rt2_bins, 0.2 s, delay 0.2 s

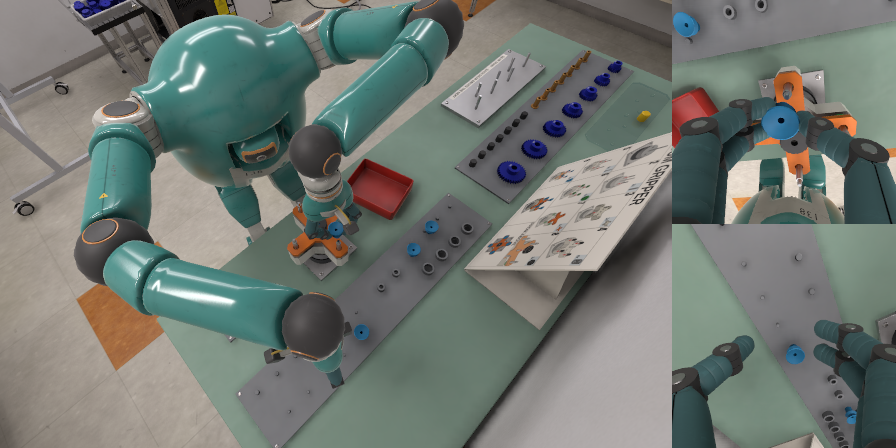R 629 -138 130, -6 2 -100, -97 24 7, 51, tips 0 -35 145, 12 33 146, -12 34 147. L 462 0 170, 1 7 -100, -8 -99 -7, 14, tips 0 16 145, 12 -15 146, -12 -15 146. Base. Camera 745 -158 756, -43 25 -87, 57 82 -5

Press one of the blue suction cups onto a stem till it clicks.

0 128 128 128 128 128 128 151 128 128 128 128 128 128 128 128 128 131 128 126 128 128 128 255 128 128 128 128 128 128 128 128 128 128 128 128
